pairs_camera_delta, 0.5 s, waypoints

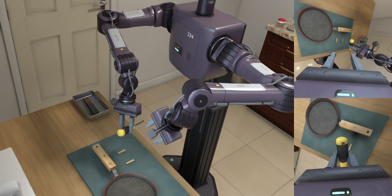R -86 132 1303, -5 95 31, -88 -19 43, 33. L 23 121 1067, -41 34 85, -44 -89 15, 50. Base. Camera 1042, 7 -80 -60

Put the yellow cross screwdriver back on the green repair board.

R: position x=+5 y=+7 z=+33 rotation rx=+8.6 ry=+31.2 rz=+17.0 grip=-33 | base forward=+0 left=+0 turn_left=+0.0
